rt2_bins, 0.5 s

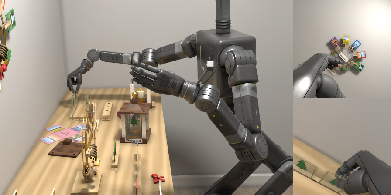R 655 -489 115, 6 14 -99, 98 -19 3, 0, tips 15 38 125, 24 52 126, 6 53 125, -10 40 66, -21 39 59. L 417 352 432, 51 -84 17, -77 -54 -36, 96, tips 15 12 123, 21 -106 124, 4 -106 125, -13 -107 122, -28 -104 102. Base. Camera 665 1590 752, -18 -93 -32, -98 20 -2

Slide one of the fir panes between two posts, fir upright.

0 128 128 142 128 128 128 255 130 137 124 127 124 126 127 123 126 128 128 124 128 128 125 128 128 128 128 128 128 0 128 128 128 128 128 128 128 128 128 128 128 128 128 128 128 128 128 128
